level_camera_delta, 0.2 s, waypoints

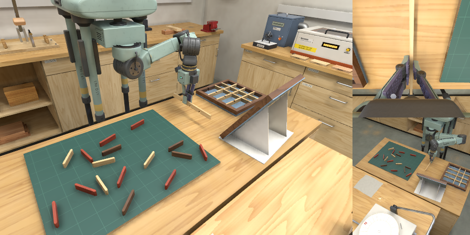R 68 473 875, -1 100 0, -78 0 -63, 7. Base. Camera 548, 2 55 84, 100 -4 0

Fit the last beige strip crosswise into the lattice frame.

R580500570500503499493 B500500500
